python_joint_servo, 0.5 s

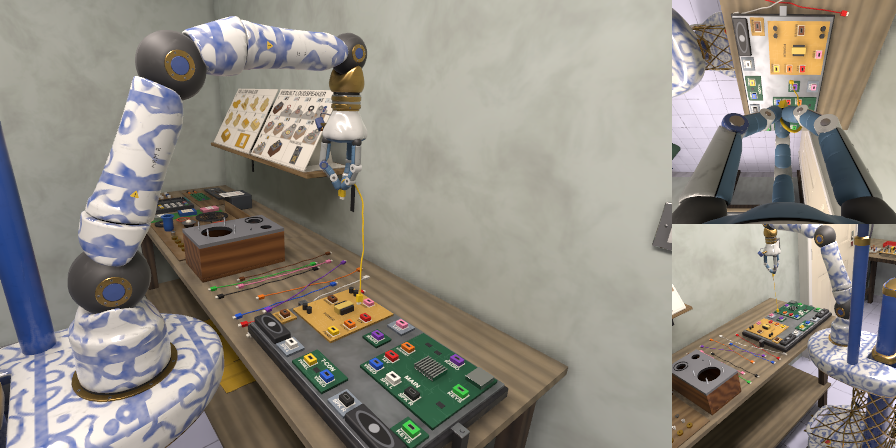R joints 3 16 2 74 0 90 28, 509 -13 406, 0 0 -100, 87 -50 0, 1, tips 0 -11 147, 7 2 146, -6 2 146. Torso joints 564. Base. Camera 17 -637 588, 57 75 -33, 80 -60 2
arm.servo_j([0.060, 0.271, 0.036, 1.293, -0.005, 1.575, 0.494])
arm.gripper.move(0.001)
arm.move_thumb(0.000, -0.011, 0.147)
arm.move_index(0.007, 0.002, 0.146)
arm.move_middle(-0.006, 0.002, 0.146)
torso.move(0.564)
base.move(0.000, 0.000, 0.000)

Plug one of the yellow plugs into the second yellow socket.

arm.servo_j([0.133, 0.204, -0.021, 1.699, -0.004, 1.234, 0.474])
arm.gripper.move(0.000)
arm.move_thumb(0.000, 0.001, 0.139)
arm.move_index(0.000, -0.003, 0.142)
arm.move_middle(0.001, -0.006, 0.141)
